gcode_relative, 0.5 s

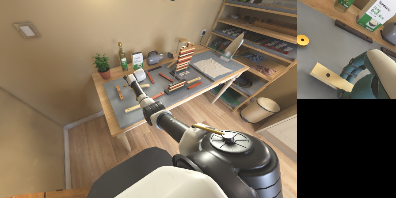R 689 -279 55, 0 0 -100, 94 -34 0, 17, tips 15 30 124, 23 61 125, 6 62 125, -10 43 56, -22 41 51. Base. Head -29 49. Camera 81 -41 666, 55 -31 -78, -48 -88 2

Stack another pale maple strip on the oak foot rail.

G91 G1 X-19.7 Y-45.6 Z117.7 A0.1 B-0.1 C3.2 S2.2
